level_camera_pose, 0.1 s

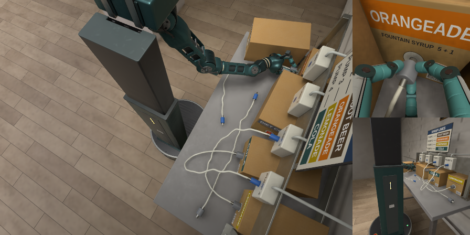R 517 963 588, 90 41 -15, -34 44 -83, 25, tips 0 -23 151, 14 8 151, -21 12 151. Base. Camera 1028, -11 94 33, 99 11 0
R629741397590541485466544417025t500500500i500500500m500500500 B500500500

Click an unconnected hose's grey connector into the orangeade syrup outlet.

R631741396590541485466544417010t500524487i477483482m524482485
